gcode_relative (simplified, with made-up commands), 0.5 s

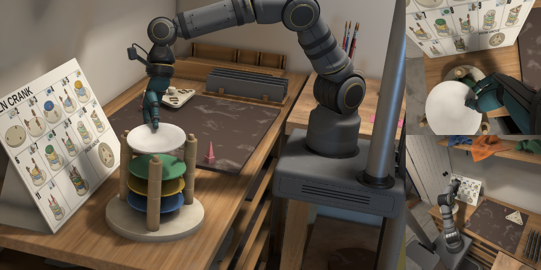R 433 324 1064, -42 73 -54, 40 -39 -83, 0, tips 13 34 104, 18 48 105, 2 44 105. Base. Camera -5 1542 1589, 24 -89 -39, -96 -28 6

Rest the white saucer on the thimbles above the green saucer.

G91 G1 X-2.5 Y-3.5 Z-17.2 A2.5 B-0.8 C0.0 S0.0
